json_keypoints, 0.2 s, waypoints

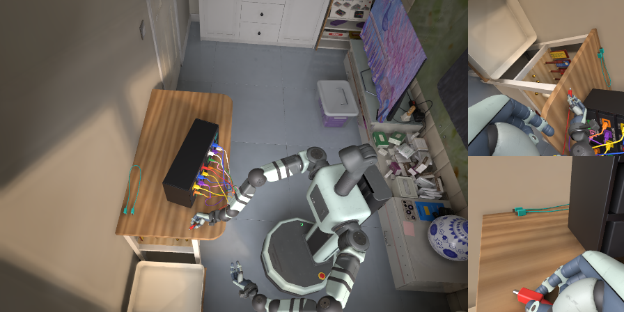R 702 -157 10, 67 35 -66, 48 -88 1, 0, tips 14 31 103, 13 50 104, 6 37 54, -8 36 48. L 556 137 187, -1 -98 18, -50 16 85, 15, tips 12 -20 105, 13 -59 106, 6 -37 62, -8 -34 55. Base. Camera 733 476 1658, -18 -52 -83, -97 25 5
{"right": {"points": [622.0, -199.7, 88.4, 697.0, -148.2, 9.6, 706.7, -166.1, 9.7], "thumb": [14.0, 30.7, 103.3], "index": [13.4, 50.3, 104.5], "middle": [5.6, 37.0, 53.6], "ring": [-8.2, 36.0, 47.8]}, "left": {"points": [557.4, 254.6, 165.3, 547.7, 139.3, 201.7, 565.2, 133.8, 171.6], "thumb": [12.1, -19.9, 104.8], "index": [13.1, -58.9, 105.8], "middle": [5.7, -36.7, 62.1], "ring": [-8.5, -33.7, 55.4]}, "base": [0.0, 0.0, 0.000]}

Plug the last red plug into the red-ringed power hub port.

{"right": {"points": [621.1, -198.2, 86.6, 695.7, -146.6, 7.4, 705.3, -164.2, 7.5], "thumb": [13.9, 41.5, 99.3], "index": [15.2, 38.2, 100.3], "middle": [5.5, 37.0, 53.4], "ring": [-8.2, 36.1, 47.7]}, "left": {"points": [556.8, 254.9, 166.6, 548.1, 139.1, 201.6, 565.8, 134.0, 171.2], "thumb": [12.0, -20.0, 104.8], "middle": [5.7, -36.8, 62.7], "ring": [-8.5, -33.7, 55.5]}, "base": [0.2, -0.4, 0.000]}
